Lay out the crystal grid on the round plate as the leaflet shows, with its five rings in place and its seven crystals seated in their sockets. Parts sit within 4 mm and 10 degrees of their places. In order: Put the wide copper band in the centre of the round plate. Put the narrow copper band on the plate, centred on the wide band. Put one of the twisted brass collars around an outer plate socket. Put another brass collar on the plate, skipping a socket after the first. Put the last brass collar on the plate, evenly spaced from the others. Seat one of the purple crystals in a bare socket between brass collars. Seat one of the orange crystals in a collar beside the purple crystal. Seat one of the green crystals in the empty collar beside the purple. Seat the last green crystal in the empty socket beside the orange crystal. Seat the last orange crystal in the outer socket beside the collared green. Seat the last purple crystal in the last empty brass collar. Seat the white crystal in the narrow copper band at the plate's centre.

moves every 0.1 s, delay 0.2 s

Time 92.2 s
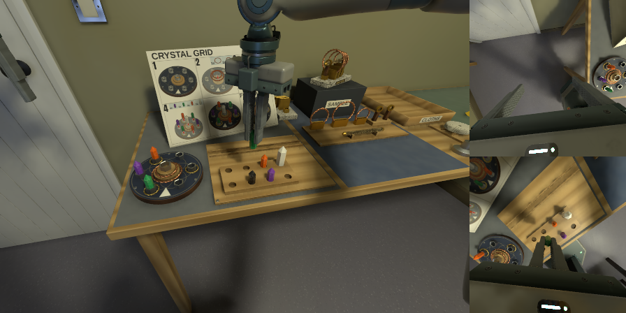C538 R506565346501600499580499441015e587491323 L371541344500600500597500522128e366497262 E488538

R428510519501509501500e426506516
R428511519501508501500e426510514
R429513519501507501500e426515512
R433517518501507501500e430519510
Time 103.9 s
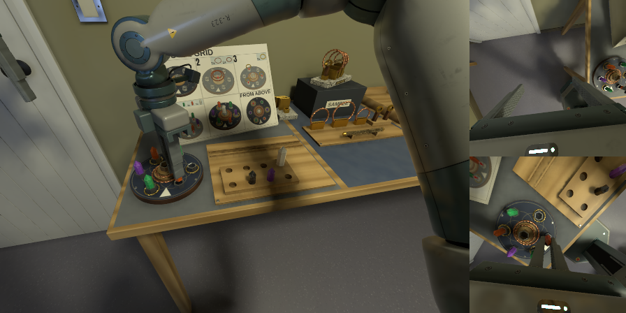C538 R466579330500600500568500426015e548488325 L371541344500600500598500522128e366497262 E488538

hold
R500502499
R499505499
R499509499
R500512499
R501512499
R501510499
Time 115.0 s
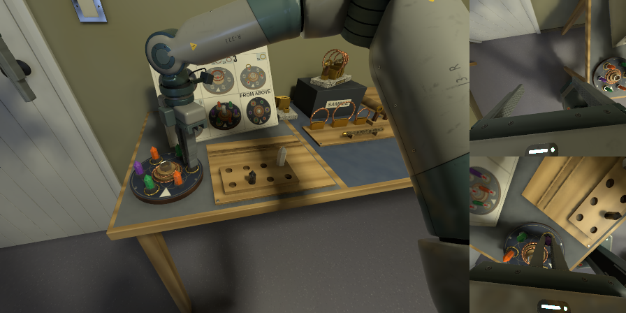C538 R471584346500600500567500426027e552496331 L371541344500600500598500522128e366497262 E488538

R501494499
R501485499
R502473500
R504461500e505486491
R516459501500498501500e516485490
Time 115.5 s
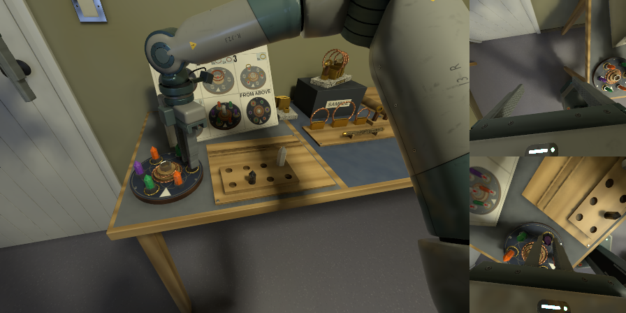C538 R471581346500600500567500426027e553495330 L371541344500600500597500522128e366497262 E488538

R535466502500494500500e534489493
R555479504500491500508e552496496
R568490506500489500500e563503498
R574496507500488500500e568508496
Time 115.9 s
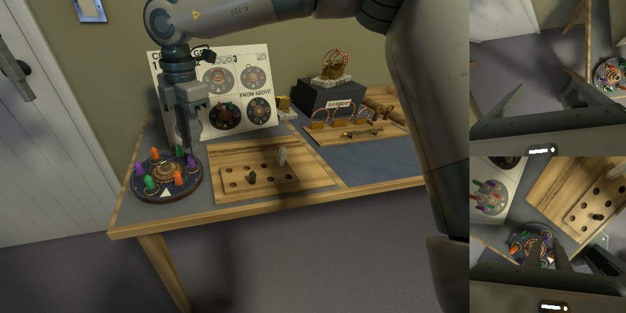C538 R477571346500600500570500428027e562491327 L371541344500600500597500522128e366497262 E488538

R576499506500487500500e570512494
R577499505500487500500e569515492
R577499506500487499500e568517489
R577500506500488499500e566519486
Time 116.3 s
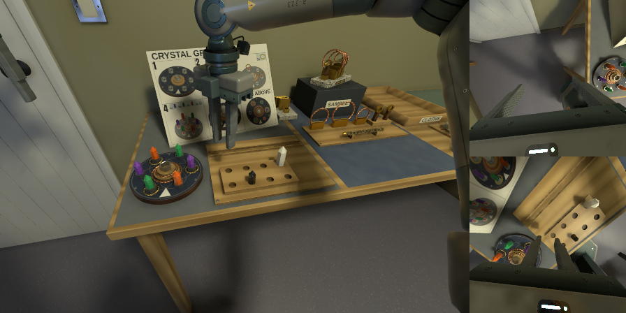C538 R500569349499600500579501438035e585493325 L371541344500600500598500522128e366497262 E488538

R575502506500488499500e562522484
R565505505499490499500e553521486
R548509503499492499500
R529510501
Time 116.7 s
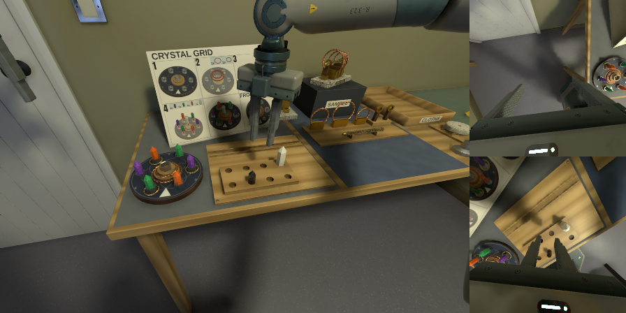C538 R524569351499600500586501450035e606500320 L371541344500600500597500522128e366497262 E488538

R514508500
hold
hold
hold
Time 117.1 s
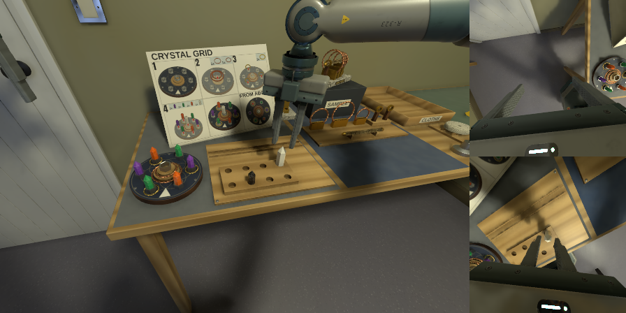C538 R534573352500600499589500454035e612503319 L371541344500600500598500522128e366497262 E488538

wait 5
R499499499
hold
hold
hold
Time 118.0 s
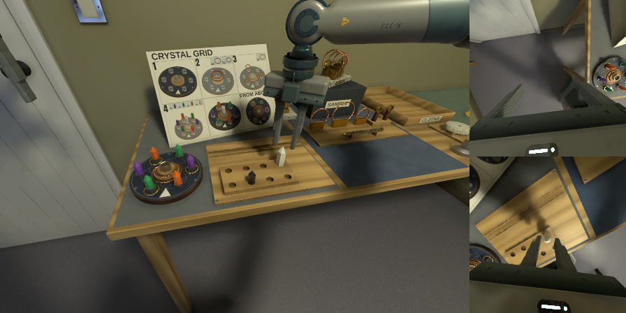C538 R533573352500600499589500454035e612503319 L371541344500600500598500522128e366497262 E488538

hold
R499505498501499500500
R498511497501498500500
R498519497
R499524498500498501500
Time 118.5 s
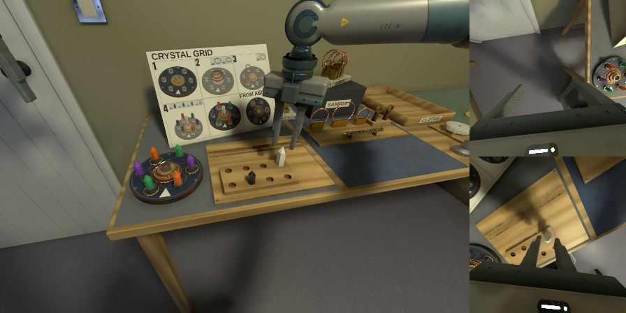C538 R533575352500600500590500456035e612504320 L371541344500600500598500522128e366497262 E488538

R500524498
R500521498
R500514499
Re497501502
